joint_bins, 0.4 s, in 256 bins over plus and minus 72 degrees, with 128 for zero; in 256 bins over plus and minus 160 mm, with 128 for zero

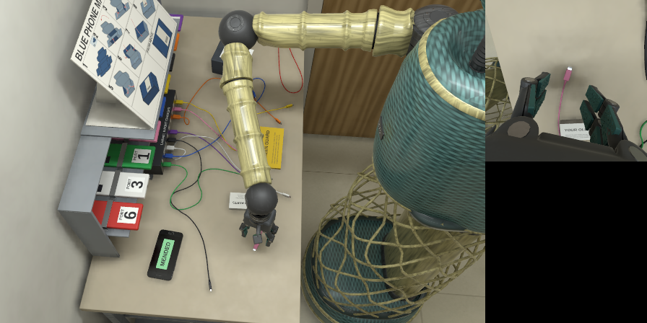R joints 84 11 68 112 -104 -71 35, 505 159 57, 0 -1 -100, 94 -35 1, 66. Torso joints 820. Base. Camera 527 730 1396, 2 -52 -85, -100 -5 0

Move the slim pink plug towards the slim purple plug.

129 122 127 121 139 120 124 35 128 128 128 128
